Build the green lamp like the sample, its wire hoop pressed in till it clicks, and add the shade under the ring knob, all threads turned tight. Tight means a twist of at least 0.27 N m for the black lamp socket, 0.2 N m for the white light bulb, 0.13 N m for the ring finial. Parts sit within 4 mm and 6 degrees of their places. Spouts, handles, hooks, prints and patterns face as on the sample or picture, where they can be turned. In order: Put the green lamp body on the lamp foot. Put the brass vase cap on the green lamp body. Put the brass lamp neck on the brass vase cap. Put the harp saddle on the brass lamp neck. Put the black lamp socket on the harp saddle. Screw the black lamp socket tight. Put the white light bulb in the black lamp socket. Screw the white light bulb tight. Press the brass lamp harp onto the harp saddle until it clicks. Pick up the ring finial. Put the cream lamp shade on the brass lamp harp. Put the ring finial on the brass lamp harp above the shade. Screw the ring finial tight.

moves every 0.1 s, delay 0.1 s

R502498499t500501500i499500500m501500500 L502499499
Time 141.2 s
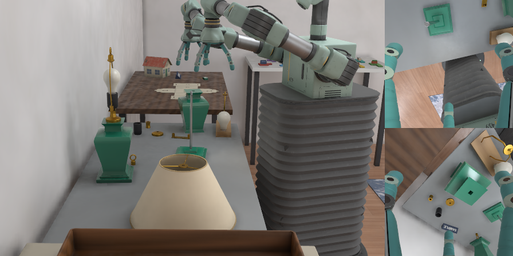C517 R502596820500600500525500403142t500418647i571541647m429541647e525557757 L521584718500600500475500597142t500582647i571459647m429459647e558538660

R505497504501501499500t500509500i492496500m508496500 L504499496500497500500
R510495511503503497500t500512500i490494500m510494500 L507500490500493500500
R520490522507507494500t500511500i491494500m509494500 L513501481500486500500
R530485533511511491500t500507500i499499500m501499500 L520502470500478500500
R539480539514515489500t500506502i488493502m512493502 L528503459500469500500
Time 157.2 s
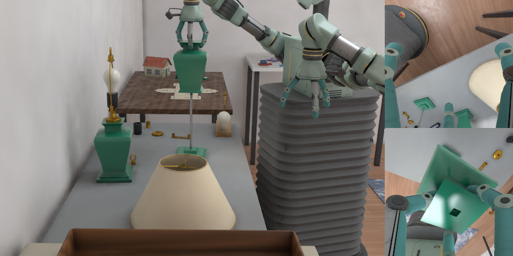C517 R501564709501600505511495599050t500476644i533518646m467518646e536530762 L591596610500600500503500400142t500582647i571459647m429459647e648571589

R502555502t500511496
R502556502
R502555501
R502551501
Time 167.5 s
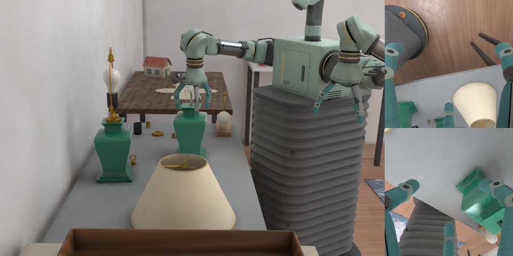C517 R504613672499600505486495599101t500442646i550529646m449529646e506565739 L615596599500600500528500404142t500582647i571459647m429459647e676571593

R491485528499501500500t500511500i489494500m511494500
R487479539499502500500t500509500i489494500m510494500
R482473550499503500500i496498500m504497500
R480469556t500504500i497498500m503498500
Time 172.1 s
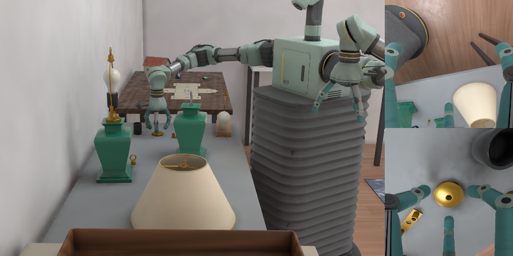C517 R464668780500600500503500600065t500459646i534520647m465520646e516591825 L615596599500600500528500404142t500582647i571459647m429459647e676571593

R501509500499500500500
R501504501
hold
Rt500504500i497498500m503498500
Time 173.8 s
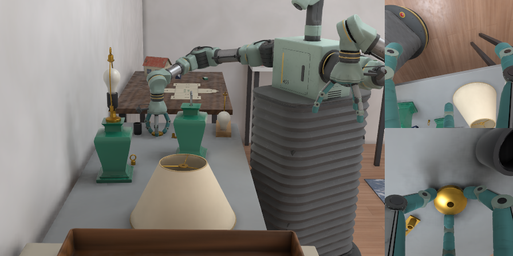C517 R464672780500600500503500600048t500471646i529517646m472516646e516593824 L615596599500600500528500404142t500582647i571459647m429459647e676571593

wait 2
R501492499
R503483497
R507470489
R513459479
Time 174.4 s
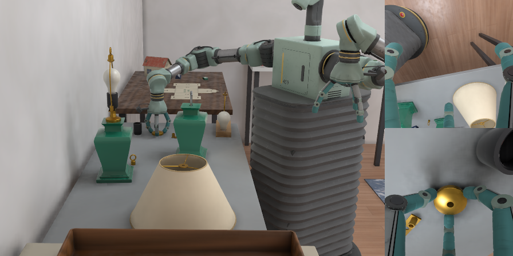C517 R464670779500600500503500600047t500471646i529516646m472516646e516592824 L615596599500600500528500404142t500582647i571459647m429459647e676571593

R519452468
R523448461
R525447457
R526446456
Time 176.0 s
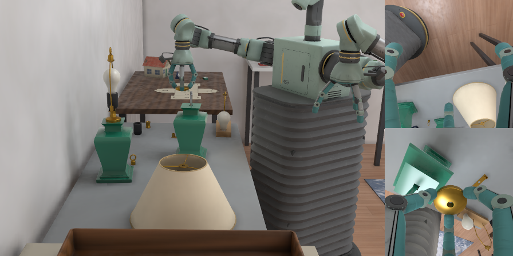C517 R494604726500600500503500600047t500471646i529516646m472516646e502563794 L615596599500600500528500404142t500582647i571459647m429459647e676571593

R521495464
R515503475
R508504487
hold
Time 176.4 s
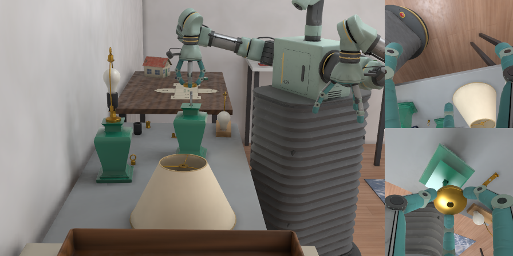C517 R501600712500600500503500600047t500471646i529516646m472516646e501559781 L615596599500600500528500404142t500582647i571459647m429459647e676571593

R502500500
R501499501499500500500
hold
hold
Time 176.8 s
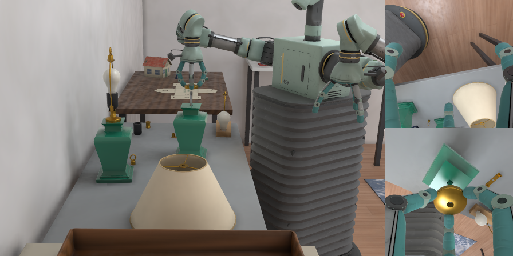C517 R502601711500600499503501600047t500471646i529516646m472516646e501560779 L615596599500600500528500404142t500582647i571459647m429459647e676571593

R500500501
R500502501
R500503501
R500504502
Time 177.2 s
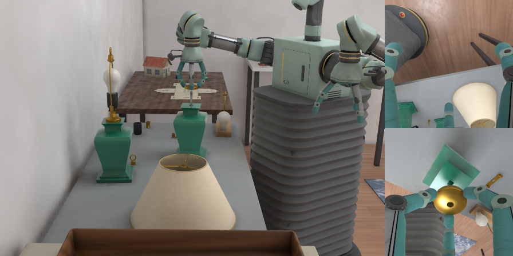C517 R502601711500600499503501600047t500471646i529516646m472516646e500561779 L615596599500600500528500404142t500582647i571459647m429459647e676571593

R500505502i481490493
R500505502
R501505501
R501505501
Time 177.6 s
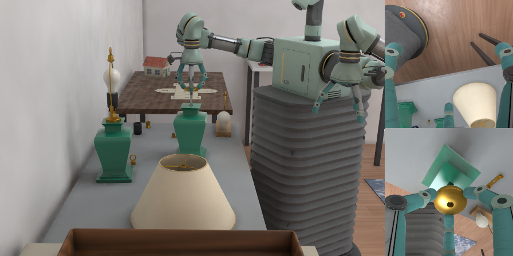C517 R502603711500600499503501600047t500471646i529517646m472516646e500562780 L615596599500600500528500404142t500582647i571459647m429459647e676571593

R501504501
R501503502
R500503502
hold
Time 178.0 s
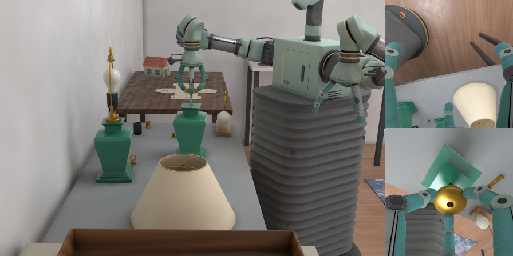C517 R502605711500600499503501600047t500471646i529517646m472516646e500563780 L615596599500600500528500404142t500582647i571459647m429459647e676571593

R500502501
R501502501
Re499505498
hold
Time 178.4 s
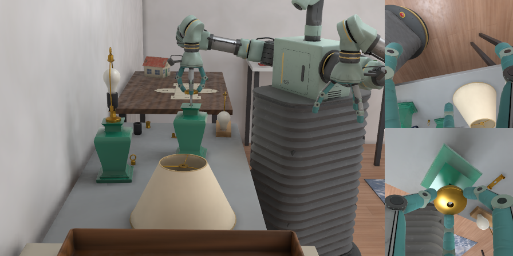C517 R502606711500600499503501600047t500471646i529517646m472516646e500564780 L615596599500600500528500404142t500582647i571459647m429459647e676571593

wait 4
R500499502
R500499503
hold
hold
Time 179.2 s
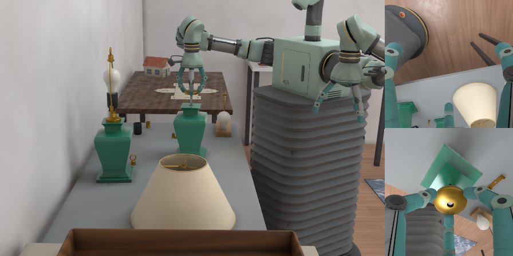C517 R502606711500600499503501600047t500471646i529517646m472516646e500565780 L615596599500600500528500404142t500582647i571459647m429459647e676571593

hold
R500505502
R500512502
R500522502
R500527502
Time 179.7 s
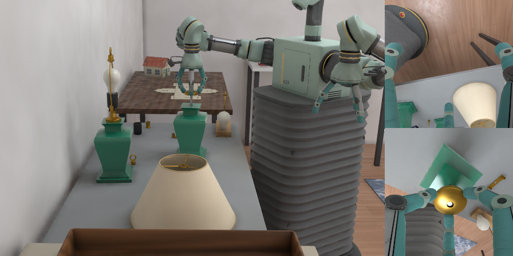C517 R502608711500600499503501600047t500471646i529517646m472516646e500566780 L615596599500600500528500404142t500582647i571459647m429459647e676571593

R501526502
R501520502
R501513502
R500508502
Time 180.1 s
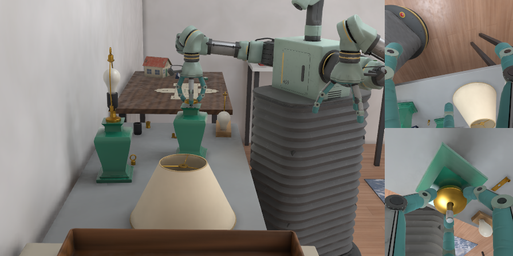C517 R502616711500600499503501600047t500471646i529517646m472516646e499571781 L615596599500600500528500404142t500582647i571459647m429459647e676571593

R500504502
hold
hold
hold
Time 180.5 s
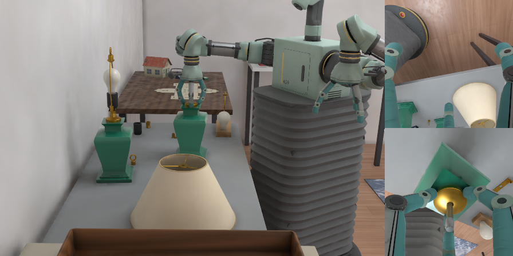C517 R502619711500600499503501600047t500471646i529516646m472516646e499573781 L615596599500600500528500404142t500582647i571459647m429459647e676571593

Rt500508498i490495497m510495497
Rt500501500i500500501m501500500
Rt500499500i501501500m499501500
Rt500498500i502501500m498501500
Rt500497500i503502500m497502500
Rt500492499i506504500m494504500
Rt500492499i507505500m493504500
Rt500495500i507505500m494504500
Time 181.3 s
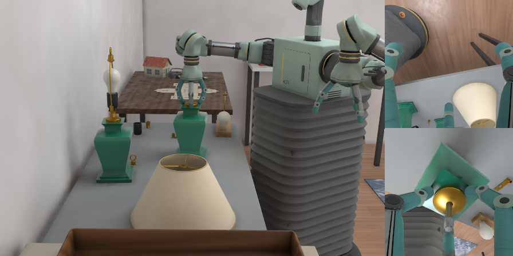C517 R502619711500600499503501600059t500463647i533519646m467519646e499573781 L615596599500600500528500404142t500582647i571459647m429459647e676571593

Ri506504500m495503500
hold
hold
Ri499499501
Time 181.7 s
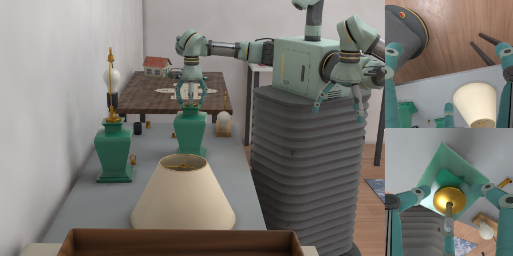C517 R502619711500600499503501600070t500460647i540523646m462522646e499573781 L615596599500600500528500404142t500582647i571459647m429459647e676571593

Ri496497501m500500501
Ri495497500
Rm501500501
hold
Ri495498499m501500500
Ri495497499m502499500
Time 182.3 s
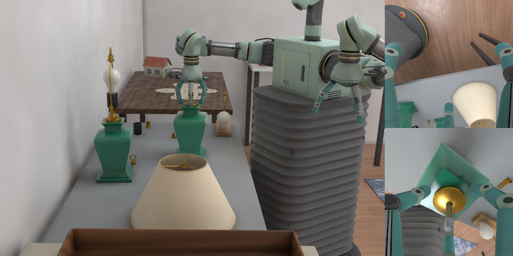C517 R502618711501600499503501600069t500460647i538522647m462522647e499573781 L615596599500600500528500404142t500582647i571459647m429459647e676571593

R501499501i494497499
R500493502
R498486503t500505500i498499499m504498500
R488480511t500512500i500500499m511494500
R476481520m511494500
R463490532t500506500m509495500
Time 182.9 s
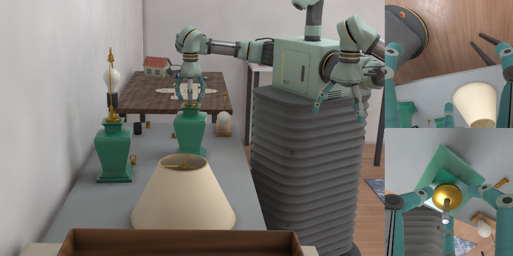C517 R500615713500600499503501600057t500468647i536520646m469518647e499571781 L615596599500600500528500404142t500582647i571459647m429459647e676571593

R456502539t500502500
R454514545t500504499i494497500m504498499e506508535
R456522547t500501500i497499501m501499500e506513533
R458527548i491495500e507517533
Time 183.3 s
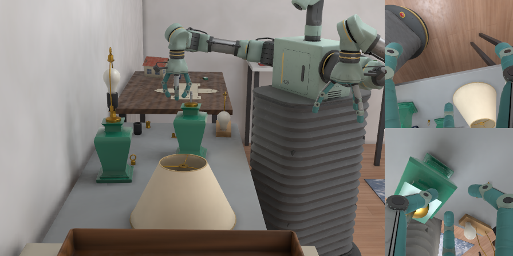C517 R486616725501600499503501600047t500473646i535520646m476514646e501569792 L615596599500600500528500404142t500582647i571459647m429459647e676571593

R460529548t500500499i498499500m502499500
R462530550t500507498i492495498m509495497
R464530551501500501500t500499500i498498500m499500500
R466529553i497498500
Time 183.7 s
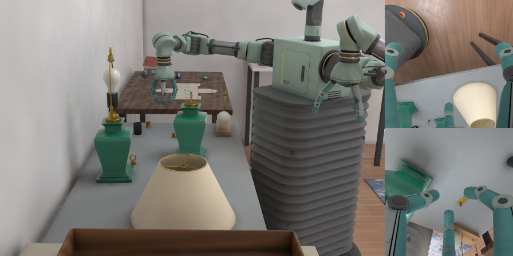C517 R473625741501600499503501600037t500476645i528516646m480511645e504574803 L615596599500600500528500404142t500582647i571459647m429459647e676571593

R469529554i498499501m495503501
R472529556t500499500i499500500m499501500
R475529557t500499500i497499500m499501500
R478529558i498499500
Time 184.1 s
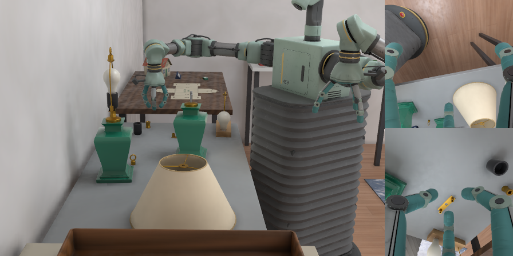C517 R462635759500600500503500600041t500472646i526515646m476514646e507578812 L615596599500600500528500404142t500582647i571459647m429459647e676571593

R480529559
R483529560
R485529561
R488528561
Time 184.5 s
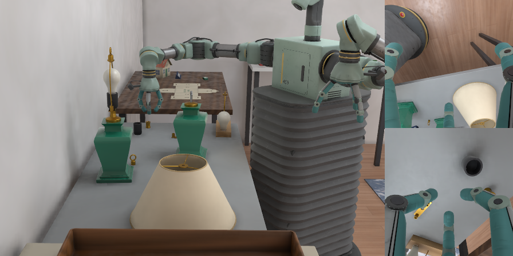C517 R455645778500600500503500600041t500472646i525514646m476514646e511582819 L615596599500600500528500404142t500582647i571459647m429459647e676571593

R491527561
R493525557
R495522550
R497516538
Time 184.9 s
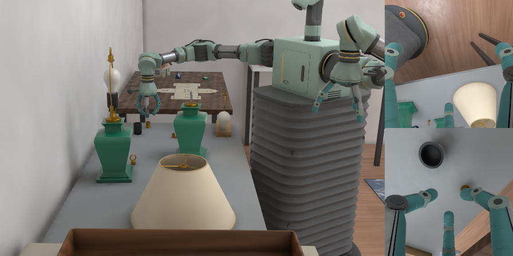C517 R452655798500600499503501600041t500472646i525514646m475514646e516585826 L615596599500600500528500404142t500582647i571459647m429459647e676571593

R498511527
R500505515
R500501507
hold
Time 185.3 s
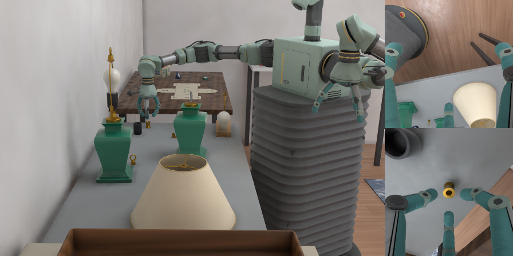C517 R451659806500600499503501600041t500472646i525514646m475514646e517587828 L615596599500600500528500404142t500582647i571459647m429459647e676571593

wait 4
R501498499
R501498498
hold
hold
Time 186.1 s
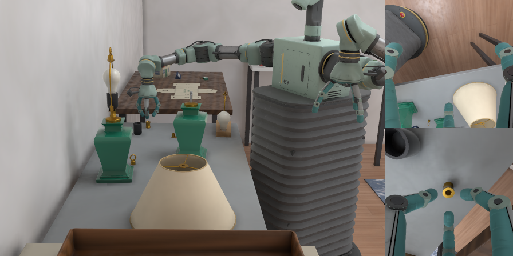C517 R451659806500600500503500600041t500472646i525514646m475514646e517587828 L615596599500600500528500404142t500582647i571459647m429459647e676571593

hold
R501506500t500502500i498499500m502499500
R501514500t500503499i495497499m505497499
R501522500501500500500t500502500i498499500m502499500
R501526500t500504499i494497498m506497498 L501499500
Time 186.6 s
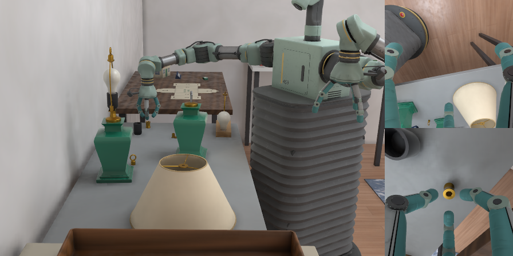C517 R451661806500600500503500600037t500473646i523513646m477513646e517588827 L615596599500600500528500404142t500582647i571459647m429459647e676571593

R501523500t500500501i501500501m499501501
R502518500
R501510501
hold
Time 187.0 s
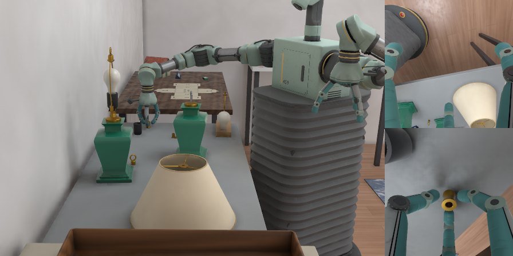C517 R451669806500600501503499600034t500475646i521512646m479512646e516591826 L615596599500600500528500404142t500582647i571459647m429459647e676571593

hold
Rt500504500i496498500m504498500
Rt500505500i495497500m505497500
Rt500505500
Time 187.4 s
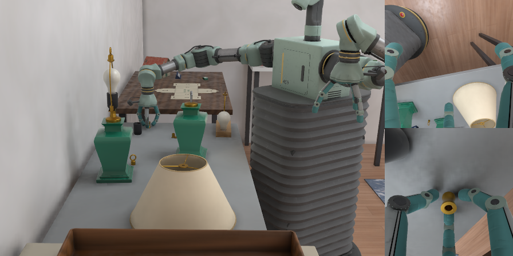C517 R451670806500600501503499600035t500475647i522512647m478513647e516592826 L615596599500600500528500404142t500582647i571459647m429459647e676571593

Rt500505500i495497500m505497500
Rt500505500i495497500m505497500
Rt500505500i495497500m505497500
Rt500505500i497499500m503498500
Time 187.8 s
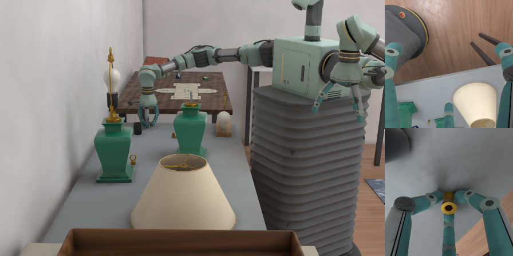C517 R451670806500600501503499600021t500481647i516509647m484509647e516592826 L615596599500600500528500404142t500582647i571459647m429459647e676571593

Rt500504498i494497497m506497497
Rt500509495i487493492m513492492
Rt500514492i481488487m520489487
Rt500515492i481488488
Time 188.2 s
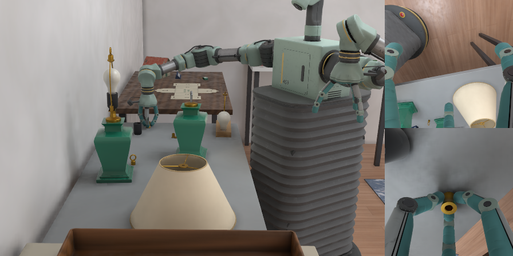C517 R451670806500600501503499600017t500483647i514508647m485508647e516592826 L615596599500600500528500404142t500582647i571459647m429459647e676571593

Ri482489489
hold
hold
R502491499
R503483496
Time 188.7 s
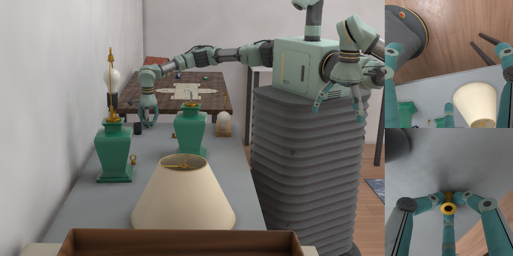C517 R451670806500600501503499600016t500484646i513508646m486508646e516592826 L615596599500600500528500404142t500582647i571459647m429459647e676571593

R508473487
R514467475
R522463462
R526460454
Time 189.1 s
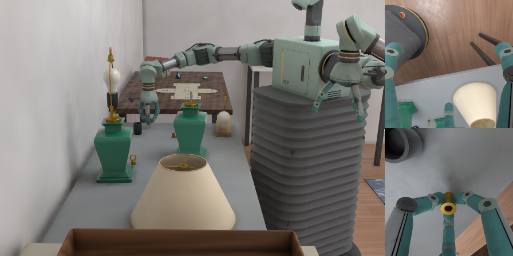C517 R453664803500600500503500600016t500484646i513508646m486508646e517589828 L615596599500600500528500404142t500582647i571459647m429459647e676571593

R529459450
R529459448
R530460447
R529460447
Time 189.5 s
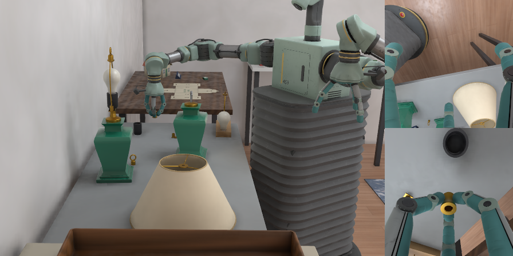C517 R462651787499600501503499600016t500484646i513508646m486508646e518584829 L615596599500600500528500404142t500582647i571459647m429459647e676571593

R529460448500500500500
R529460448
R530460448
R530460448
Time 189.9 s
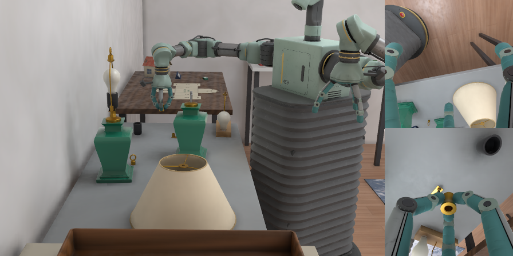C517 R471638769499600501503499600016t500484646i513508646m486508646e515581824 L615596599500600500528500404142t500582647i571459647m429459647e676571593

R530460448
R529460448
R529460448
R529460448
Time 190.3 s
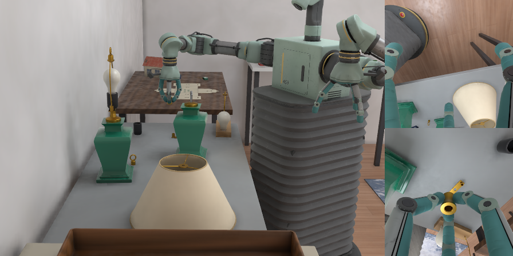C517 R480625752499600501503499600016t500484646i513508646m486508646e509576815 L615596599500600500528500404142t500582647i571459647m429459647e676571593

R529460448
R530460448i483488490m519491489
R530460448
R529461449
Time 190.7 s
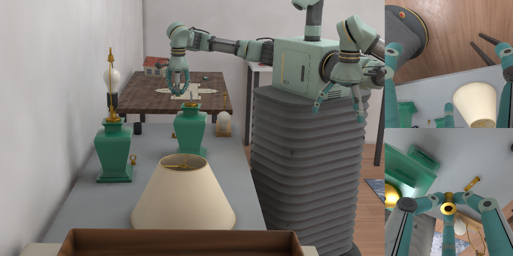C517 R489612734499600501503499600016t500484646i513508646m486508646e504569801 L615596599500600500528500404142t500582647i571459647m429459647e676571593

R527465452
R525472457
R520483467
R515492477i482489489
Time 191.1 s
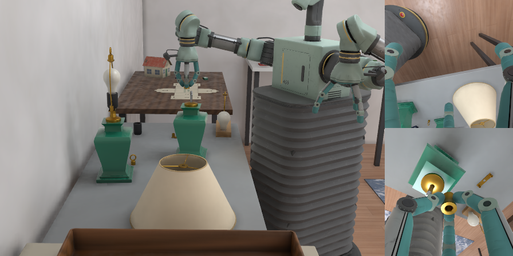C517 R498601718499600501503499600016t500484646i514507647m487508646e501561785 L615596599500600500528500404142t500582647i571459647m429459647e676571593

R508498488
hold
R501500500
hold
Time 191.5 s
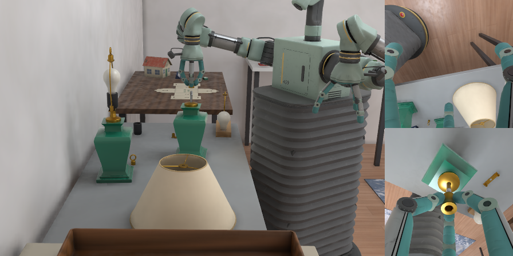C517 R502599711499600501503499600016t500484646i514508647m487508646e501559778 L615596599500600500528500404142t500582647i571459647m429459647e676571593

hold
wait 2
R500499503
hold
hold
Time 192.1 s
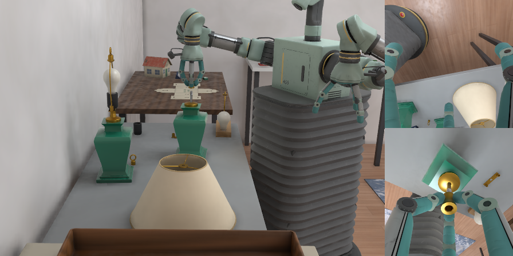C517 R502599711499600501503499600016t500484646i514508647m487508646e501560778 L615596599500600500528500404142t500582647i571459647m429459647e676571593

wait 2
R501500501500500501500
R500502502
R500504502
R500505502
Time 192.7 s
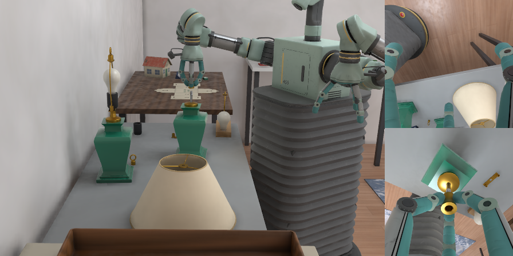C517 R502600711499600501503499600016t500484646i514508647m487508646e501560779 L615596599500600500528500404142t500582647i571459647m429459647e676571593

R501505501
R501505501
R501506501
R500506501
